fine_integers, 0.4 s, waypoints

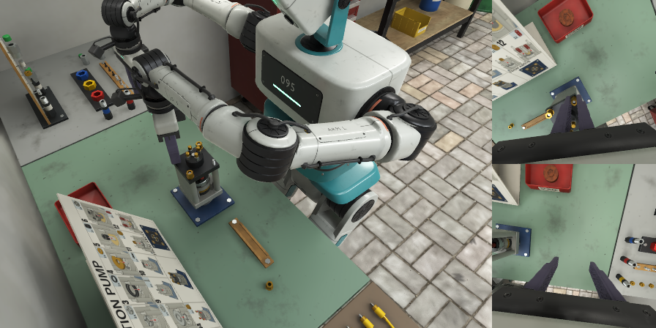R 378 -361 192, 0 0 -100, 4 -100 0, 77. L 404 -120 181, 0 0 -100, -31 -95 0, 14. Base. Camera 574 458 815, -36 -54 -76, -82 57 -1
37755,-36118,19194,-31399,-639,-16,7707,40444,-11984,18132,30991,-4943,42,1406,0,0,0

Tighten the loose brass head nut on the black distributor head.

37715,-36078,19235,-31401,-641,-9,7707,40426,-11808,18132,25125,-18847,23,5,-15,6,2
